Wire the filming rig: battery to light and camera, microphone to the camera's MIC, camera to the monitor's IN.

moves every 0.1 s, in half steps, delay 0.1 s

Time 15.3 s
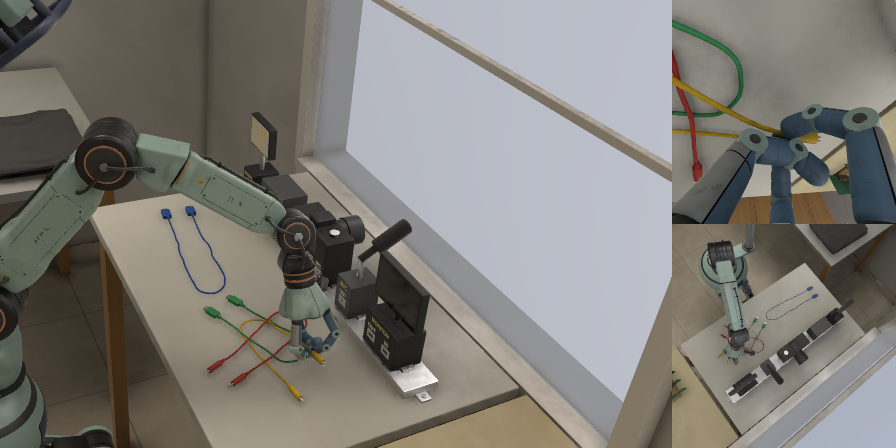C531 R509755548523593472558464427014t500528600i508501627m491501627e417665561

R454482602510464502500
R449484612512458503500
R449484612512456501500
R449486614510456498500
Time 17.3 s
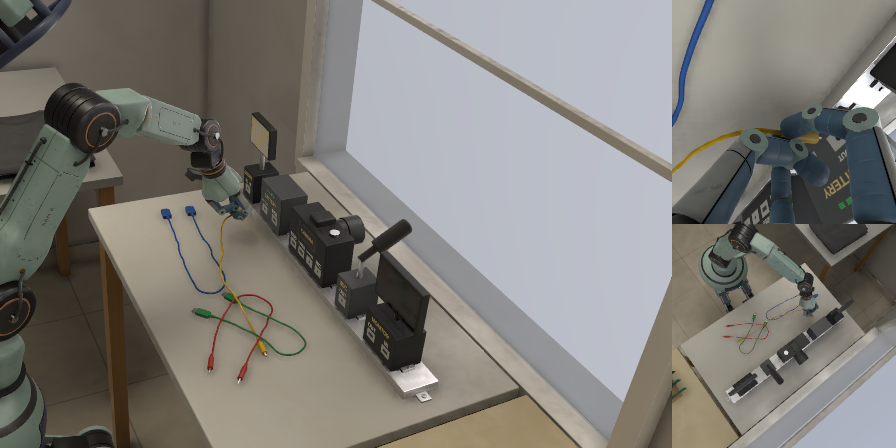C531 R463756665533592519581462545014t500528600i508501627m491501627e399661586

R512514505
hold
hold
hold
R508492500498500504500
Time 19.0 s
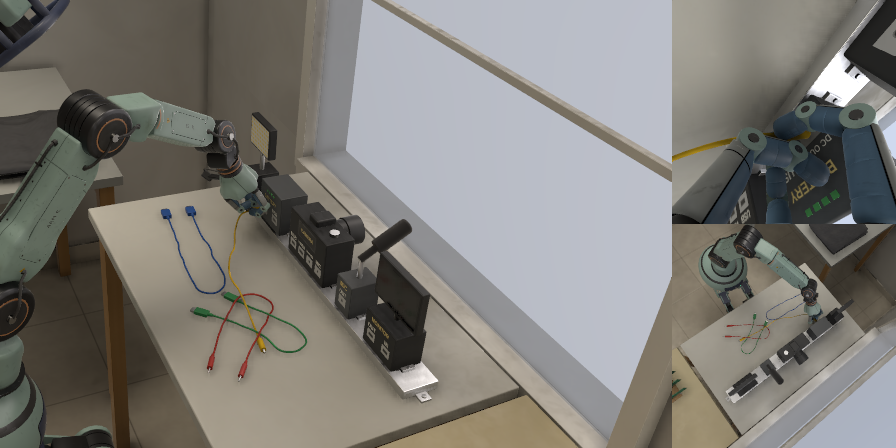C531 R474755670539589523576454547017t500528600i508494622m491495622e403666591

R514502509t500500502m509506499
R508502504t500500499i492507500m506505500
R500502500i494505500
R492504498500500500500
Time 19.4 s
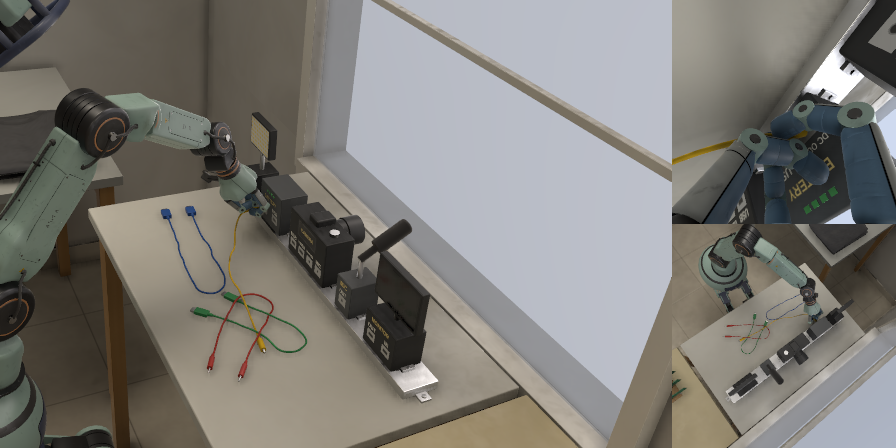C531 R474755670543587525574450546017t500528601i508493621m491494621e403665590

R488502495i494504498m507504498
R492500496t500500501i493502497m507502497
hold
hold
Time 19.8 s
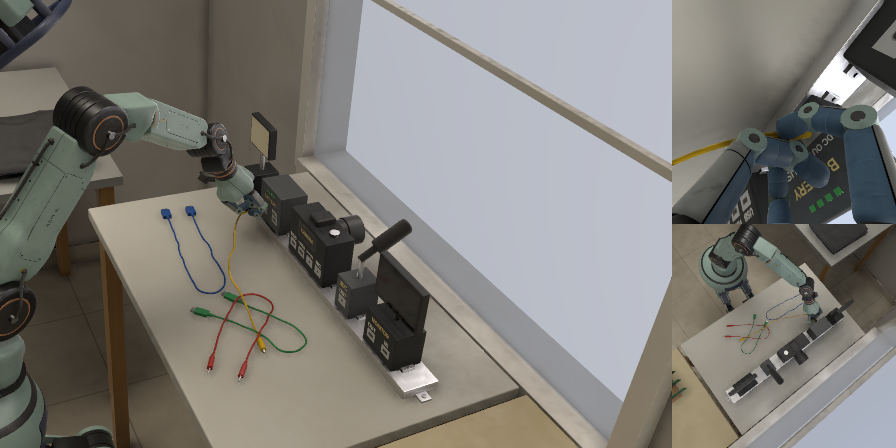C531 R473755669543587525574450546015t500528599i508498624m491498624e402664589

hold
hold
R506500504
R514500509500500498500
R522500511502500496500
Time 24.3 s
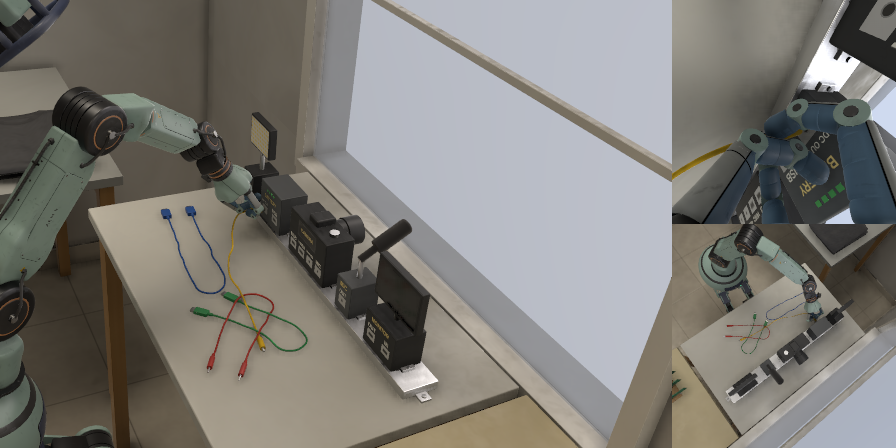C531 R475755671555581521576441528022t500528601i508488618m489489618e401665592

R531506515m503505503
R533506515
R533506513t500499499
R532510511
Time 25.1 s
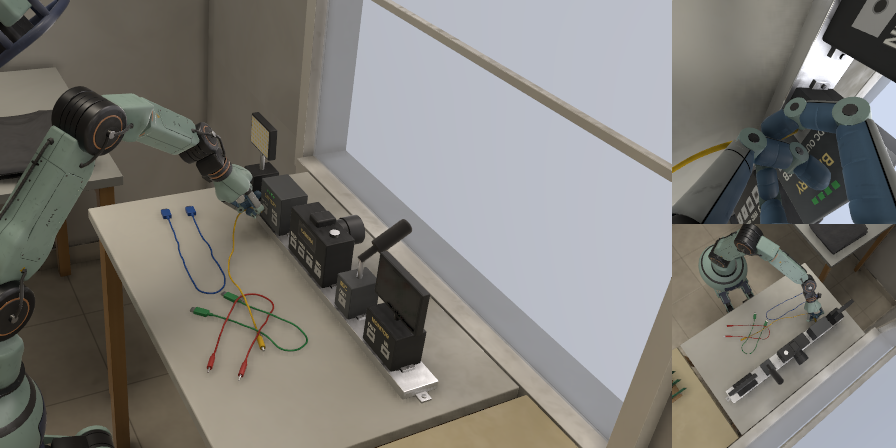C531 R475755671556579522575439527024t500528598i508487616m490487617e401665592

R500506498t500500501
hold
Ri497504501
hold
R506502500498500502500
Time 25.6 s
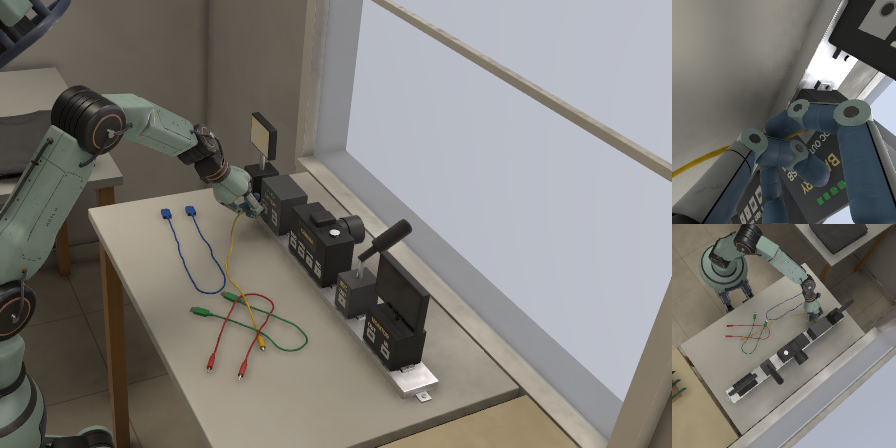C531 R474755670556580523575439527021t500528599i508489619m489490620e401665591

R502502498496500506500
R494504496494500510500
R484508493491500514500
R474512491491500516500t500501503
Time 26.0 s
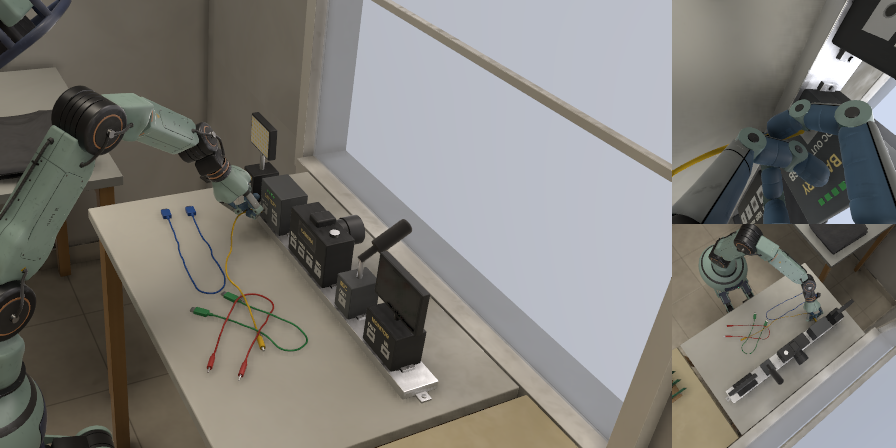C531 R474756670553582521577443528019t500528599i508491620m489492621e401665591

R470516493i497502499
R472518497t500500499i497502500m503502500
R476518499500500502500i497502500
R482514499t500499498i497502500m502502500
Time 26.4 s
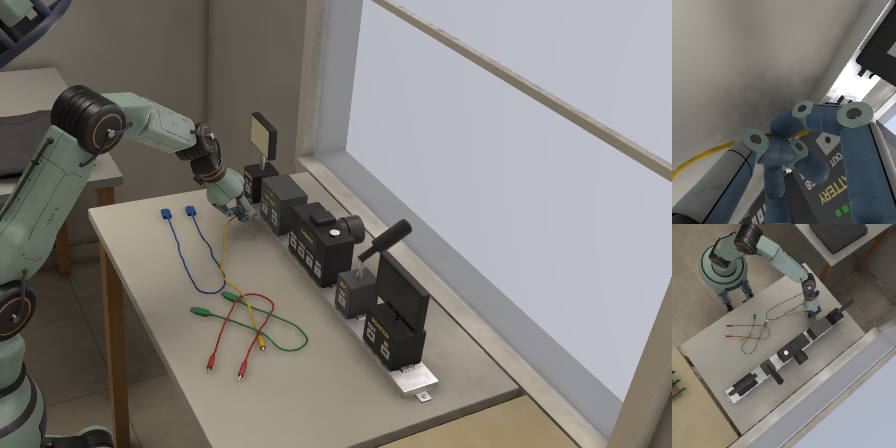C531 R468759668548586517581449530018t500528602i508493621m490494623e400664591

R490508500
hold
hold
hold
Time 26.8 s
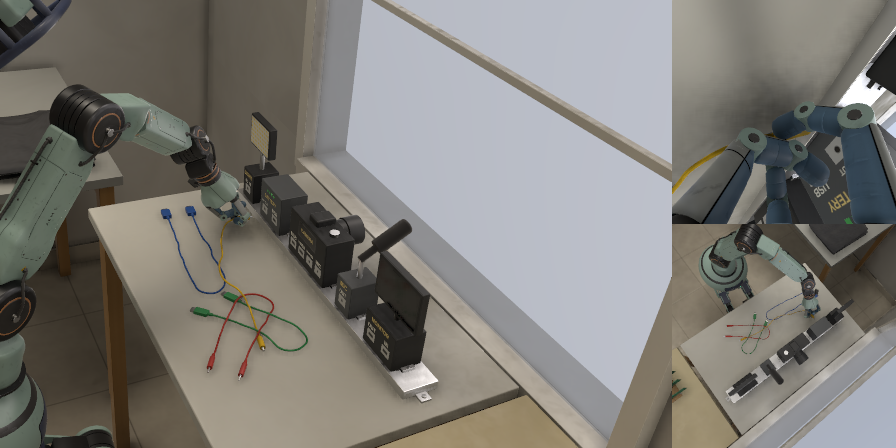C531 R465761669547587518581450530017t500528600i508494623m489496624e400664591

R490504494500500498500
R480510489502500496500
R469514483502500494500
R463516480502500492500
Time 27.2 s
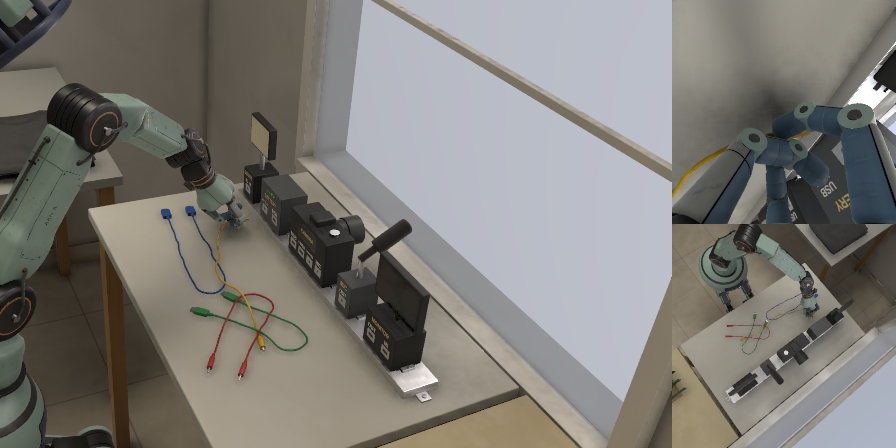C531 R462762667549585518580448530017t500527600i508494623m489496624e399663591

R471520485
R486520493500500498500
R496514498
R498506500500500500500
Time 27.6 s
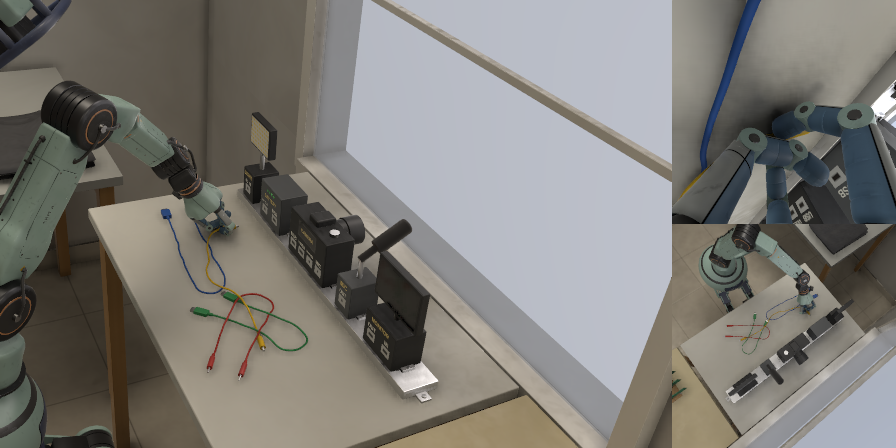C531 R458766664552583519578445529017t500528600i508494623m489496624e397662589

R500500500
hold
Rt500490514i504512510m499509509
R500492500t500464530i512517512m493514511
R500480498t500459529i513519512m491515511
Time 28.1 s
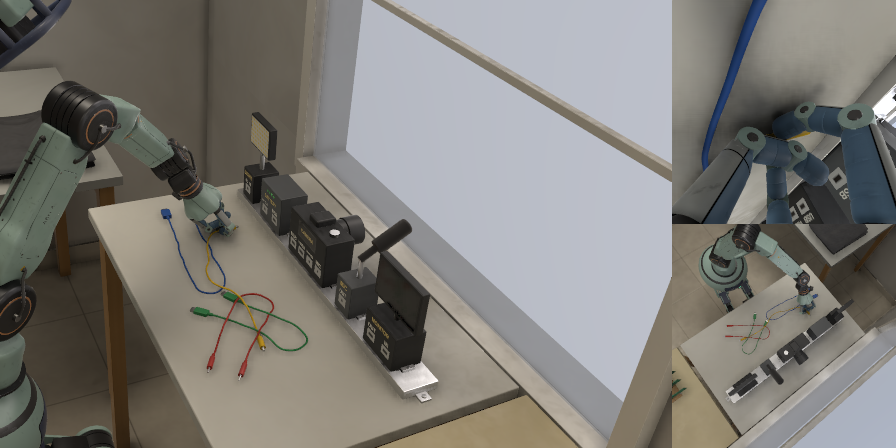C531 R457766664552583519578445529015t500526602i508496624m489498625e397662590

R500466496498494504500t500468518i509511505m494510505
R496458490494488510500t500478509i501502500m499502500
R495458486491482518500t500488504i498497497m502498497
R493462484489476524500t500495502i497496498
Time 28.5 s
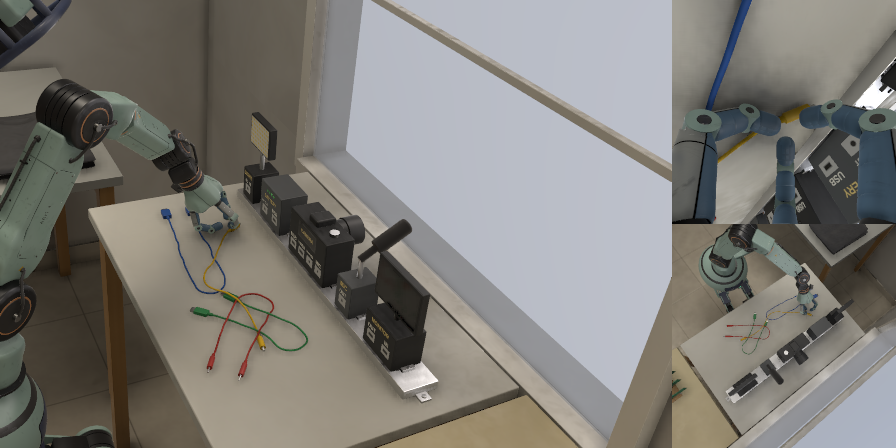C531 R457760663548586519579448534024t500486631i519513635m482512635e395660586

R493472486491478520500
R494482490493484512500t500501500
R496492496498492506500t500501499
hold
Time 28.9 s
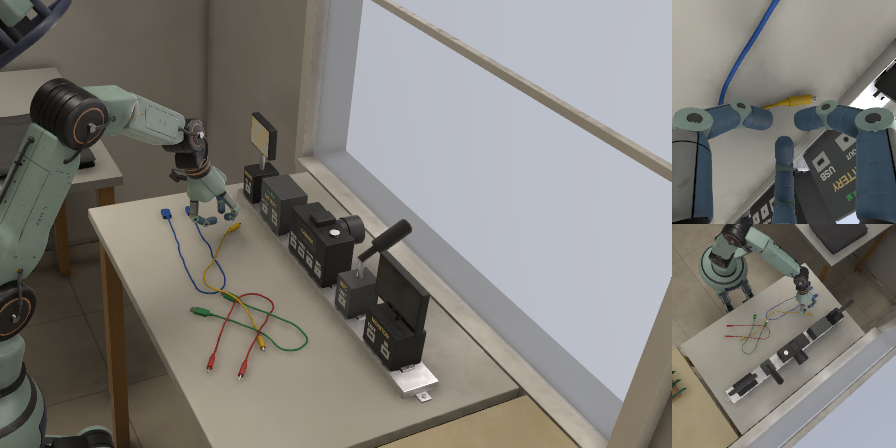C531 R455754660533592520579461548022t500480633i516509633m484510632e395658581

hold
Rt500506504
Rt500515504
Rt500520496
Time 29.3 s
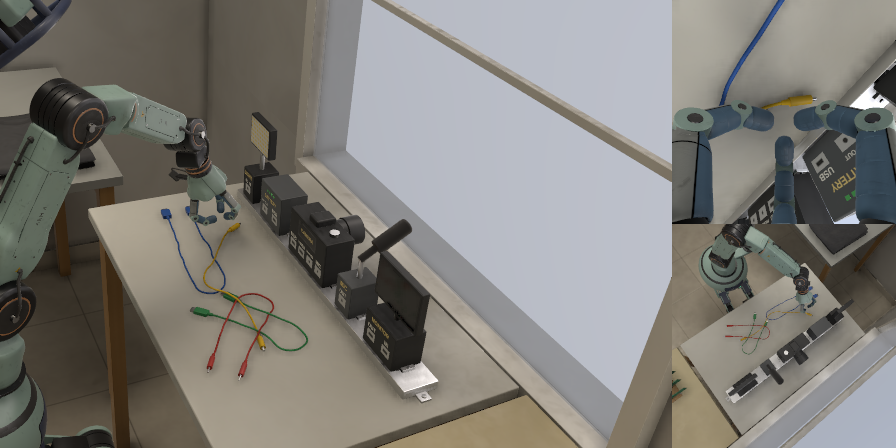C531 R455754660532593520578462549021t500482633i516509633m484510632e395658581

Rt500526483
Rt500525480
Rt500522479
Rt500518480
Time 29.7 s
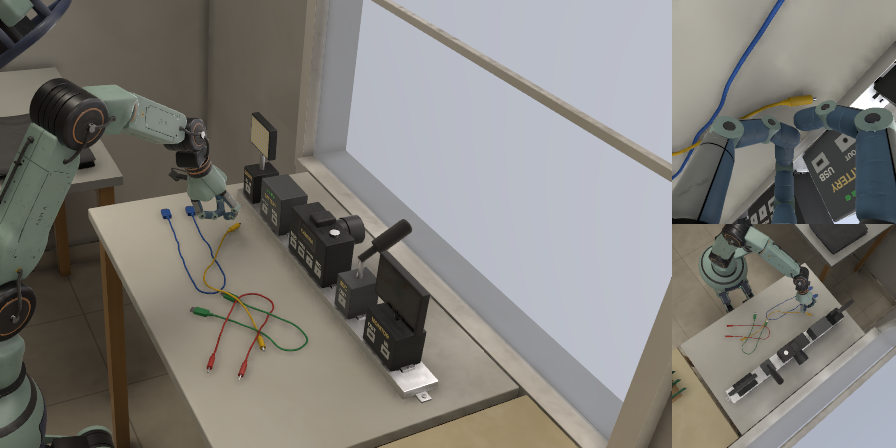C531 R455754660532593520578462549016t500510622i516509633m484510632e395658581

Rt500511486
hold
hold
R504502500500494500500t500500498
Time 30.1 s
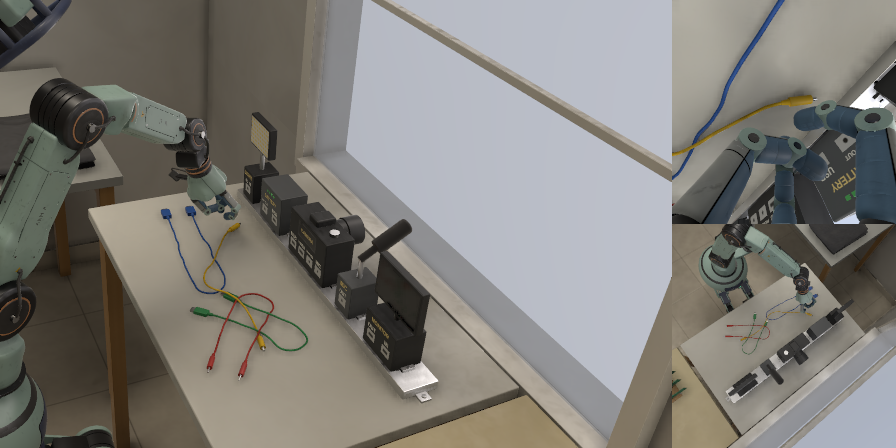C531 R455754660532593520578462549028t500528603i516509633m484510632e395658581

R506508500500484500500t500500499
R510516502500472500500
R514520503500462500500t500500501
R518522503502458498500
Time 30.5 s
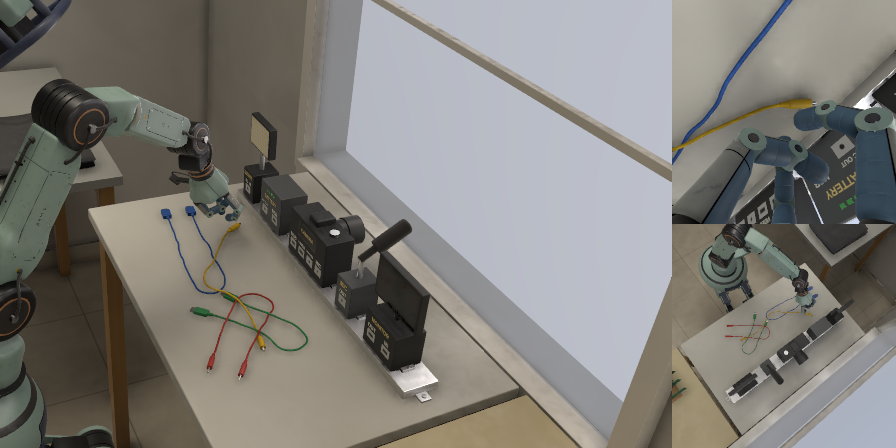C531 R456755660529593524572463558028t500528602i516509633m484510632e396658581

R516524501502458498500
R512528501502464498500t500500498
R510532500502474498500t500500497
R506528500502486498500
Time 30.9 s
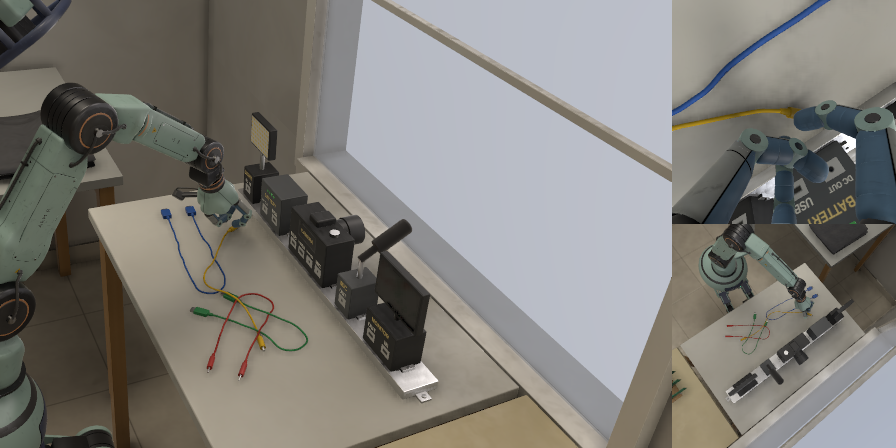C531 R459761661521592532552461576028t500528602i516509633m484510632e400660582

R502522500
hold
Rt500500501
Rt500500502
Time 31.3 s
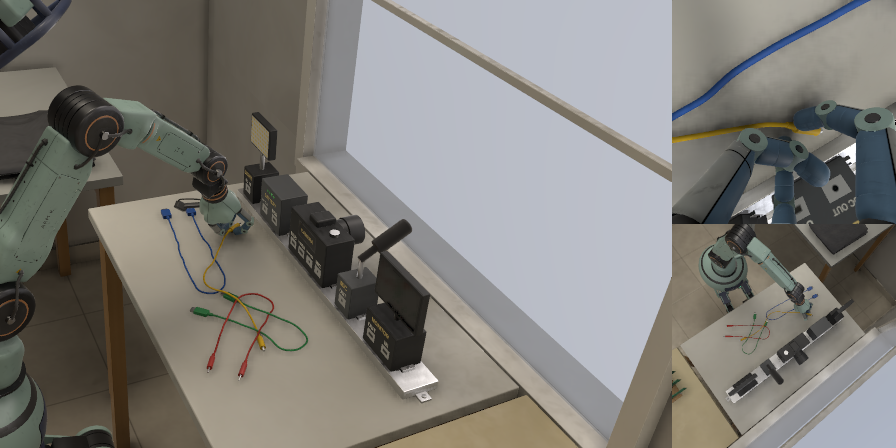C531 R459765661520592534547460579028t500528599i516509633m484510632e401661583

Rt500500502
Rt500500502i493496502m507496502
Ri493496500
Rt500500498i488493491m511493491
Ri488493490m512493490
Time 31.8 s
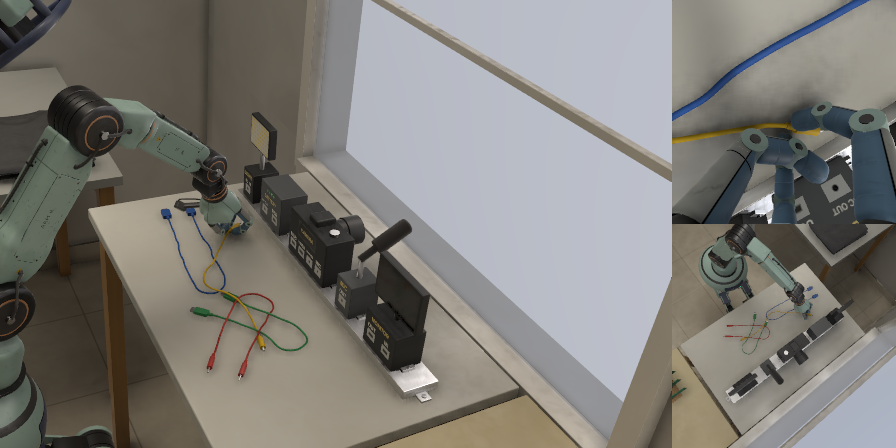C531 R459765661520592534547460579022t500528602i512507634m488507634e401661583

Ri488494490m511493490
Ri488497490m512496490
Ri487499490m513498490
Rt500500501
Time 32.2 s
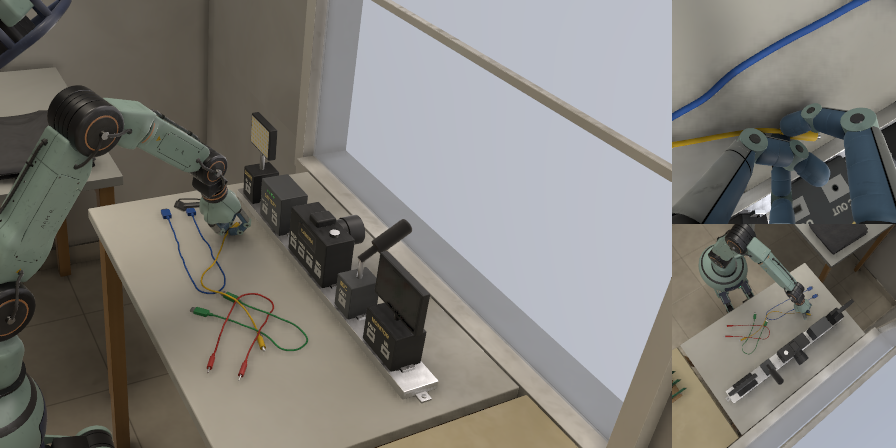C531 R459765661520592534547460579014t500528600i508501629m491501629e401661583

hold
Rt500500502i489500493m511499493
Rt500500502
hold
hold
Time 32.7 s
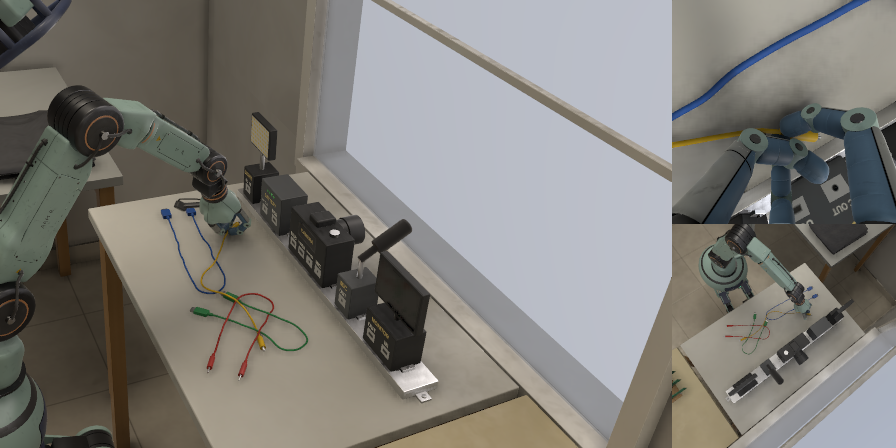C531 R459765661520592534547460579014t500528602i508501628m491501628e401661583

R500490500
R500478500
R500460502500502500500
R500448502500508500500
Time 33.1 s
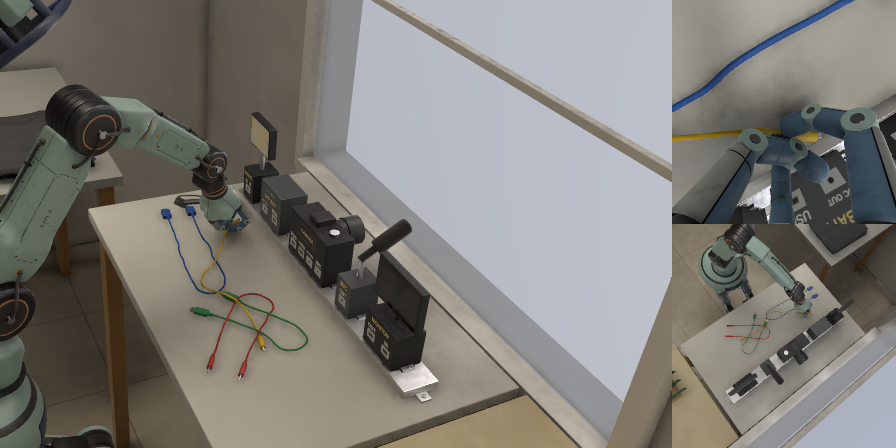C531 R459762661520592534547460579014t500528602i508501628m491501628e401661582

R500458504498516500500
R500474504498526502500
R502486506500534502500
R500490506500540500500
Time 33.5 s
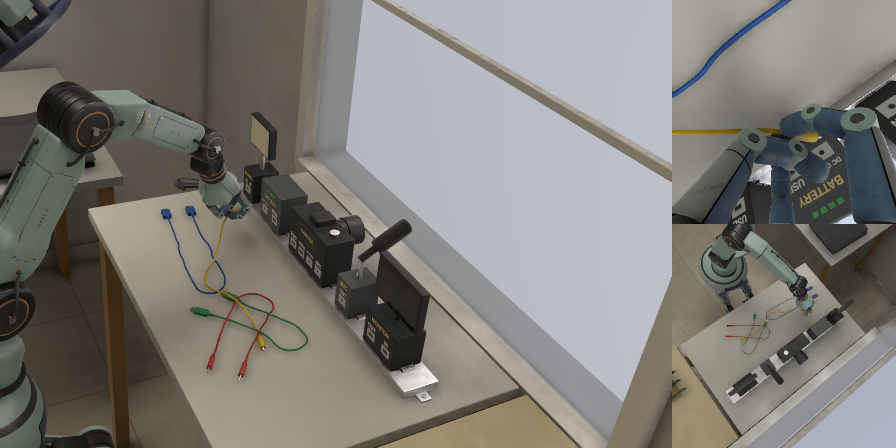C531 R460754662524592530558461571014t500528602i508501628m491501628e398659581

R502494508498544500500
R504500510498544502500
R513514513500534502500
R521526515500522500500
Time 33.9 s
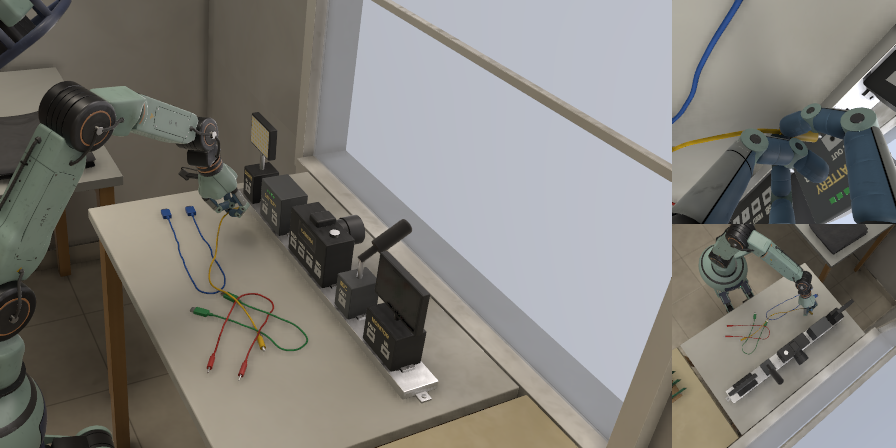C531 R461753663532592521578462550014t500528602i508500628m491501629e398660584

R521528513
R518522509
R510512504
hold
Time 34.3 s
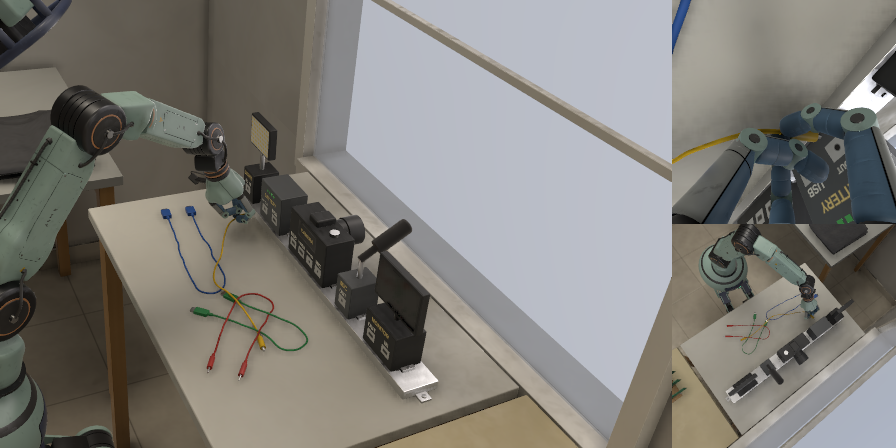C531 R465759666533593518581462545014t500528602i508500628m491501629e401664589

hold
hold
R506492502500502500500
R512484505500502502500
R518484509498502504500
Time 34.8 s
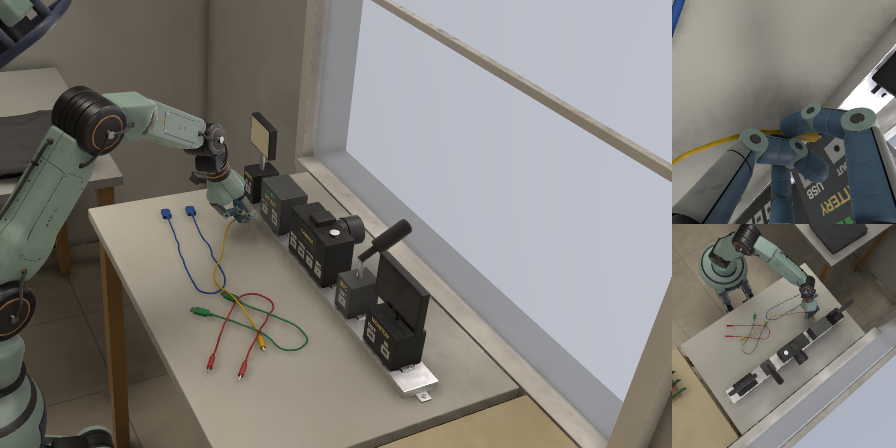C531 R466758666534592518581462545014t500528602i508500628m491501629e401664589

R520486511
R520492511500500500500
R520498509502500496500
R518500507504502490500
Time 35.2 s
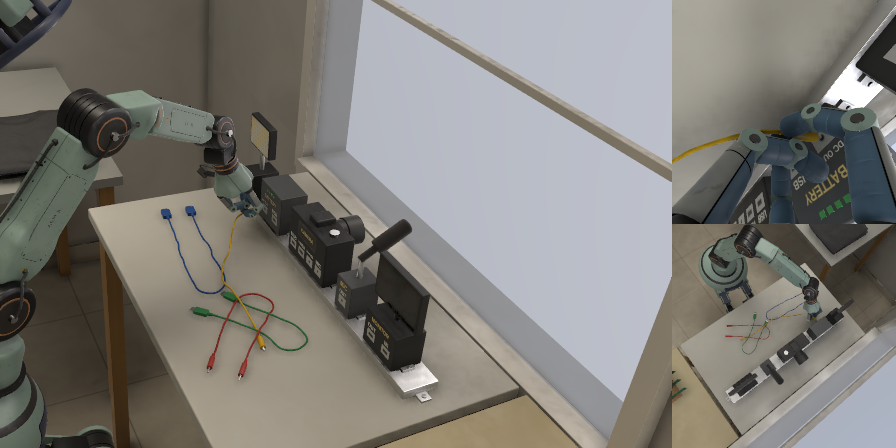C531 R469755668532593517582464544014t500528602i508500628m491501629e403666591

R518500509509500484500
R518498511511500482500
R520498511511500482500
R519500513509500484500
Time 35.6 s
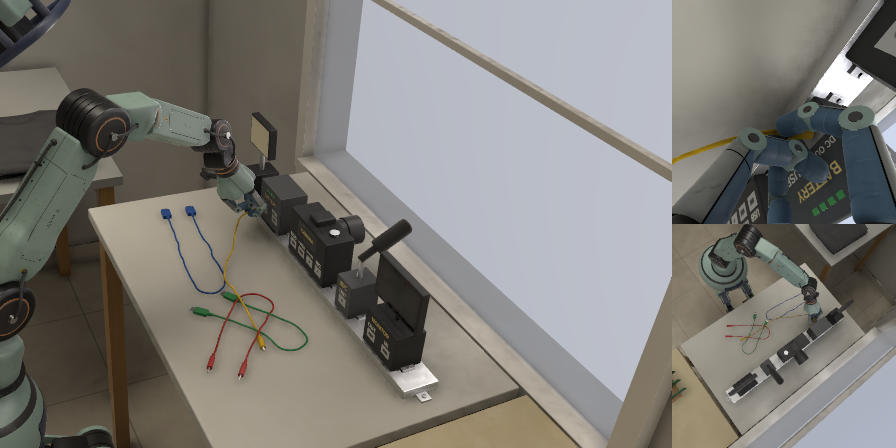C531 R472755669541589521578454542015t500528602i508497626m491497626e403665591

R519502513507500486500
hold
Rt500499498
R504500502i493504498
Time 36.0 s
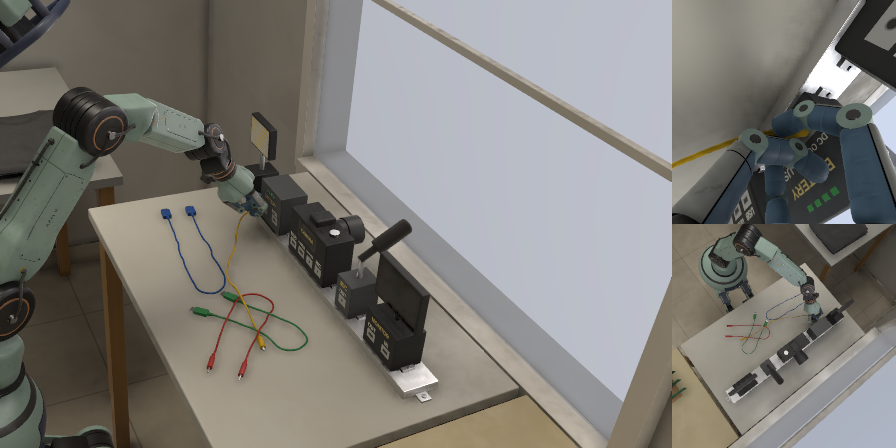C531 R474755671549584525574445540017t500528602i508494625m491494625e402665590

R496500498m507504498
R488500495m507503498
R484500493t500501501
Ri492500495m507499495
